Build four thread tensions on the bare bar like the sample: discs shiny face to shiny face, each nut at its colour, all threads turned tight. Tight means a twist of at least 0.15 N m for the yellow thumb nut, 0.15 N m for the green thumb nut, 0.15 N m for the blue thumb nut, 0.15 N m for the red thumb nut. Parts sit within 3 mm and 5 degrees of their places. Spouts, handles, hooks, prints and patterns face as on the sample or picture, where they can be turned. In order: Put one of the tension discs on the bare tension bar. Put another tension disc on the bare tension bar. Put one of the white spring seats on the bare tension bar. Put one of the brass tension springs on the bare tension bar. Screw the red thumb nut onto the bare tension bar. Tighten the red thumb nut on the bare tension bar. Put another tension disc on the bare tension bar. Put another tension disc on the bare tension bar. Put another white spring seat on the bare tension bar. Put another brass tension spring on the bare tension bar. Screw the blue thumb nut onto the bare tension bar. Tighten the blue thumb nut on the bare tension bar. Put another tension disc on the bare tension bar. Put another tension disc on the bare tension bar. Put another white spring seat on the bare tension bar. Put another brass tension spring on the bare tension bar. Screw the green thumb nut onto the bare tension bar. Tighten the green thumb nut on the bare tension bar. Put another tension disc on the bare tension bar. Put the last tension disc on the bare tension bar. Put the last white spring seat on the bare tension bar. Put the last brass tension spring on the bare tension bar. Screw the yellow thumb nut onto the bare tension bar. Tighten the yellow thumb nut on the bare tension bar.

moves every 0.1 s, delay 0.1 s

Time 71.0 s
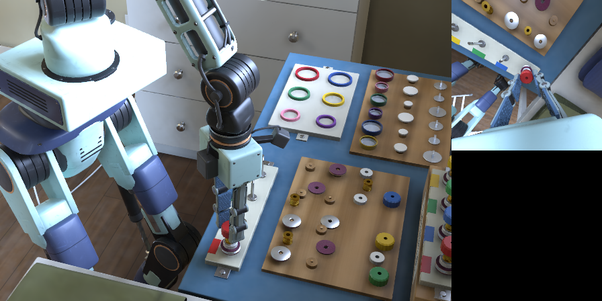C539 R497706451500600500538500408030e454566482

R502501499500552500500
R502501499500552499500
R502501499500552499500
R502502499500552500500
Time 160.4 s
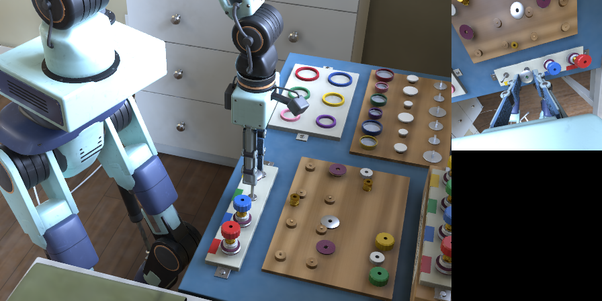C539 R509703484500600500467500406033e466559506

R500504500
R500505499
R500510500
R500515500
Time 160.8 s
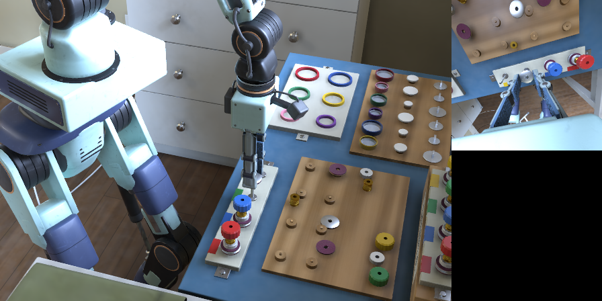C539 R509705484500600500467500406033e467560505

R501519500
R500520500
R500517500
R500512500
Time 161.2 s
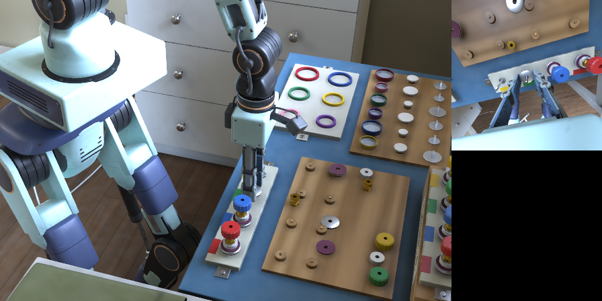C539 R509714484500600500467500406033e473565502

R500506500
hold
hold
R500501500500500500510
hold
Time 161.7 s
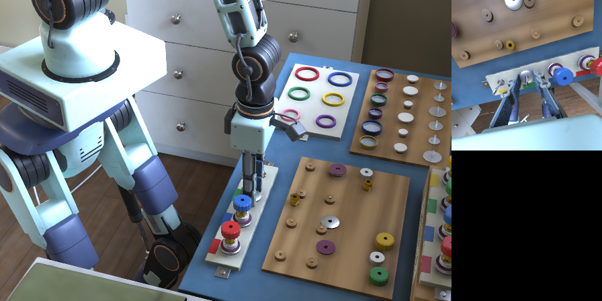C539 R509716484500600500467500406033e475567501

hold
hold
hold
hold
R501495500
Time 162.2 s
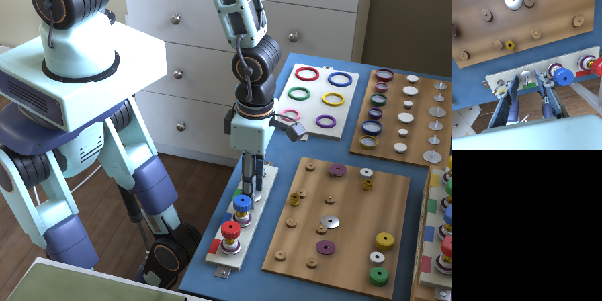C539 R509716484500600500467500406043e475567501

R501488500
R501480500
R502474501
R512470504
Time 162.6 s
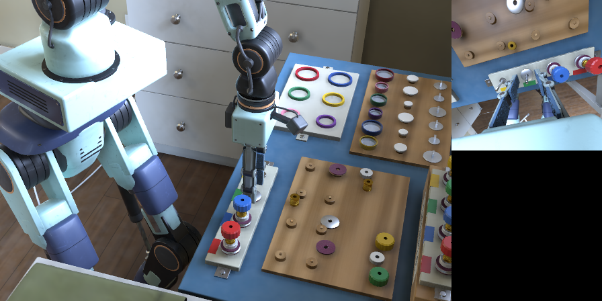C539 R509711484500600500467500406043e472564503

R522471508
R533484514500500500500
R541498519
R545506521
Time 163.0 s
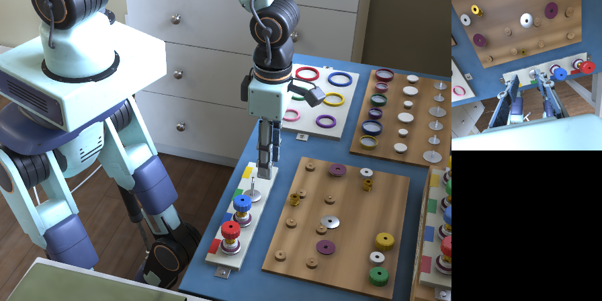C539 R518700487500600500467500406043e469560508

R545510521
R543513520
R541515519
R535514516
